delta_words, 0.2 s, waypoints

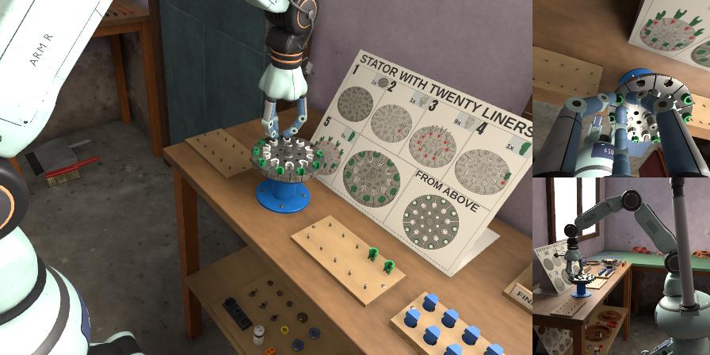R 58 439 755, 0 100 0, 42 0 -91, 15, tips 0 -17 146, 14 8 147, -12 7 145. Base. Camera 568, 4 60 80, 100 -7 0

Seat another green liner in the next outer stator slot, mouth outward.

R right 0 open 8t500500500i500500500m490504504 B500500500
